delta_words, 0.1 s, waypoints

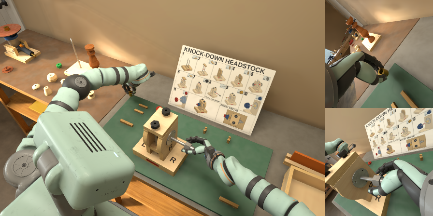R 66 760 507, -90 33 30, 39 26 88, 42, tips 13 12 105, 20 67 105, 5 67 105. L -183 834 874, 0 100 0, 77 0 -64, 15, tips 13 -25 104, 20 -53 105, 5 -52 105. Base. Camera 908, -2 74 68, 100 3 0

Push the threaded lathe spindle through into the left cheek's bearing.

R right 12 down 1 near 6 tipaway 5 cw 5 tipleft 22 open 1t500500500i500500501m499500500 L right 0 cw 1 close 14t500489496i499505498m501505498 B500500500
